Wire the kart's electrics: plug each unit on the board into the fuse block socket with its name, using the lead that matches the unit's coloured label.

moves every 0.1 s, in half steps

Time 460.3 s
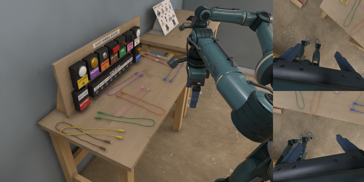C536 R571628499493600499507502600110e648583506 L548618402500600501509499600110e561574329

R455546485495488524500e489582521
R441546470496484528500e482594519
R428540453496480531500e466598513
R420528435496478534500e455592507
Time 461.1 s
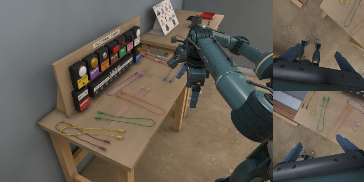C536 R542637476455589489477501597110e632617509 L548618402500600500509500600110e561574329

R470490462500490514500
R488494484
hold
hold
hold
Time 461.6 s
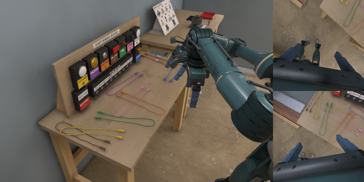C536 R540636473452587487475500597110e628619508 L548617402500600501509500600110e561574329

R500500500
B501498499
B502495498
B503492498
B504490497
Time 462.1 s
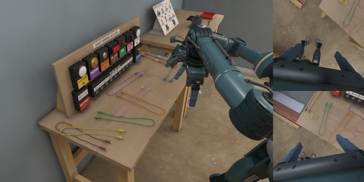C536 R540636475452587487475500597110e628619510 L548617404500600501510499600110e560574331

B504488496
B505487495
B506485495
B507482494
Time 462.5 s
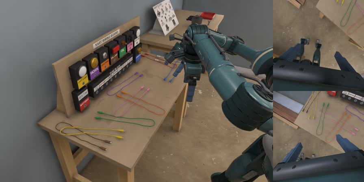C536 R540636482452587488476500597110e628619516 L546617411500600501511499599110e558574337

B507480493
B508478493
B509477492
B510475491
